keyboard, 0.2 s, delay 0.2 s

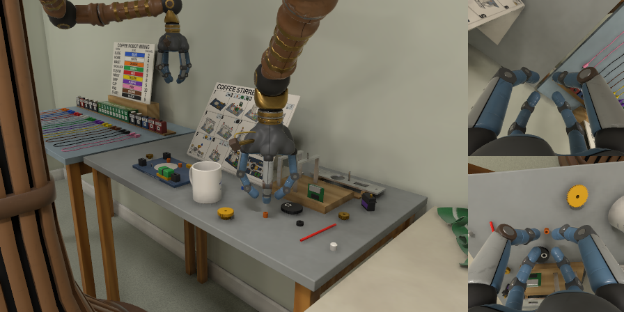R 85 382 879, -1 100 0, 8 0 100, 38, tips 0 -29 179, 28 0 179, 0 29 179, -28 0 179. L -241 184 1578, 0 100 0, -76 0 -65, 42, tips 0 31 179, 31 0 179, 0 -31 179, -31 0 179. Base. Camera 452, 0 31 95, 100 -1 0

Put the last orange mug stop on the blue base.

R> a1 f3 x1
